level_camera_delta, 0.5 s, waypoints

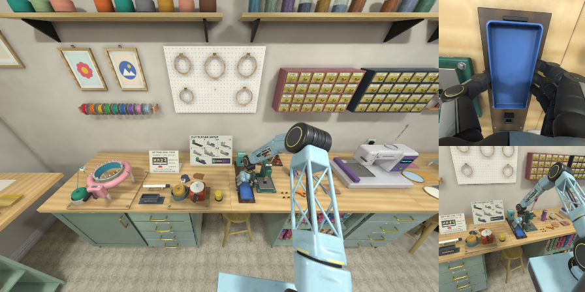R 202 927 731, -3 100 0, -100 -3 -1, 81, tips 0 -53 176, 30 52 178, 0 51 178, -30 51 178. Base. Camera 967, 0 59 81, 100 0 0

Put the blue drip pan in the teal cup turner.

R500501499500500501514t500490500i500509500m500509500r500509500
